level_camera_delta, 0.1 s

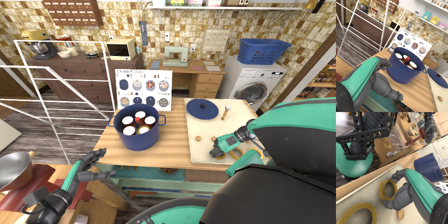R 282 574 299, -8 98 20, -93 0 -37, 61, tips 14 9 124, 24 86 125, 6 85 125, -10 40 63, -21 40 57. L -229 429 183, 68 47 56, 64 0 -77, 90, tips 15 6 124, 21 -99 125, 4 -100 125, -13 -100 121, -28 -100 105. Base. Head -32 42. Camera 598, 0 68 73, 100 -1 0

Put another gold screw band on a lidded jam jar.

R500472500500500500485t503535493i499479498m499483497r500500498l501501498 L500500500500500500501t500500500i500499500m500500500r500499500l501499500 B500500500
